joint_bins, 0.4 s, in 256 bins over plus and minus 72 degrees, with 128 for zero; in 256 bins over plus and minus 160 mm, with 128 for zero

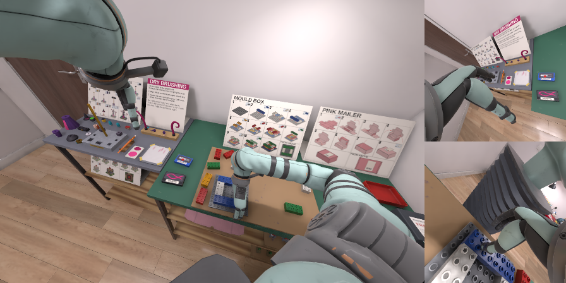R joints 12 65 -25 123 132 -113 -57, 249 -272 46, 2 -1 -100, -75 66 -2, 42, tips 13 11 105, 18 66 105, 4 66 106. L joints 133 38 -91 94 119 -91 112, 474 -43 398, 0 0 -100, -100 0 0, 81, tips 13 10 103, 18 -89 104, 3 -90 105. Torso joints 261. Base. Camera 121 -46 594, 61 -41 -67, -52 -85 5

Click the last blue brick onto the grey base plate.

129 131 131 129 131 133 133 137 128 127 128 128 129 128 128 129 127 128 128 128 129 128 128 128 255 128 128 128 128 128 128 128 128 128 128 128 128 128
